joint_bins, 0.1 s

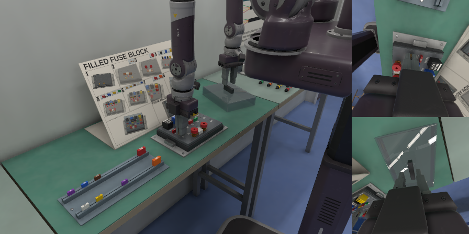R joints 16 56 23 109 -1 -7 15, 345 -270 91, -1 0 -100, -49 -87 0, 32. L joints -10 37 67 78 7 -2 83, 325 145 59, 0 0 -100, 99 -17 0, 4. Torso joints 877. Base. Camera -96 810 554, 48 -72 -49, -83 -56 1

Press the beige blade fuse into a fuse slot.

128 128 128 128 128 128 128 86 128 130 128 125 128 128 128 0 128 128 128 128
